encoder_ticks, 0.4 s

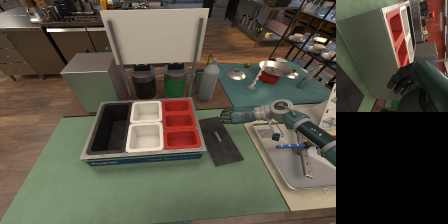R joints 34 70 -45 84 -53 56 54, 541 -327 200, 58 16 -80, -18 98 7, 36, tips 15 21 124, 21 73 125, 4 72 125, -12 72 121, -28 75 109. Torso joints 804. Base. Head -2 49. Camera 131 -8 743, 66 -2 -75, -3 -100 0
2434,2847,1535,3001,1451,2686,2663,36,15,21,124,21,73,125,4,72,125,-12,72,121,-28,75,109,804,0,0,2048,2029,2602

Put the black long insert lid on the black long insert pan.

2429,2840,1533,2993,1451,2682,2653,36,15,21,124,21,72,125,4,72,125,-12,73,121,-27,74,109,804,0,0,2048,2029,2602
